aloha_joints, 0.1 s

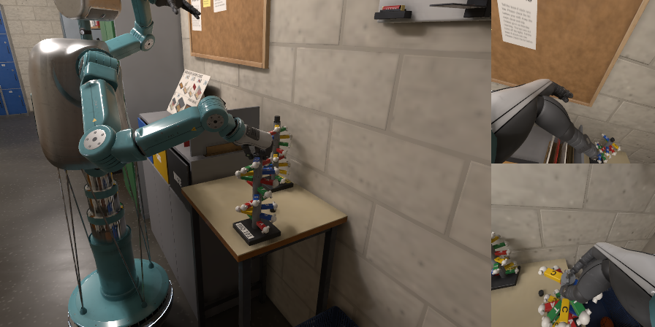R joints -16 53 47 96 75 -66 25, 401 -575 263, 33 46 -82, 82 -58 0, 14, tips 15 25 124, 15 63 126, 7 45 64. L joints 106 27 -41 114 67 -102 120, 432 52 666, 31 -78 -55, -92 -39 4, 96, tips 15 12 123, 21 -106 124, 4 -106 125. Torso joints 387. Base. Camera -50 -1303 595, 45 81 -38, 87 -49 0
[1.853, 0.479, -0.711, 1.987, 1.171, -1.782, 2.088, 1.00, 0.015, 0.012, 0.123, 0.021, -0.106, 0.124, 0.004, -0.106, 0.125, -0.285, 0.932, 0.813, 1.678, 1.310, -1.152, 0.432, 0.15, 0.015, 0.025, 0.124, 0.015, 0.063, 0.126, 0.007, 0.045, 0.064, 0.387, 0.000, 0.000, 0.000]

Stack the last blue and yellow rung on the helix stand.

[1.853, 0.478, -0.711, 1.986, 1.170, -1.782, 2.088, 1.00, 0.015, 0.012, 0.123, 0.021, -0.106, 0.124, 0.004, -0.106, 0.125, -0.284, 0.933, 0.811, 1.679, 1.308, -1.153, 0.434, 0.00, 0.015, 0.026, 0.124, 0.016, 0.061, 0.126, 0.007, 0.045, 0.064, 0.387, 0.000, 0.000, 0.000]
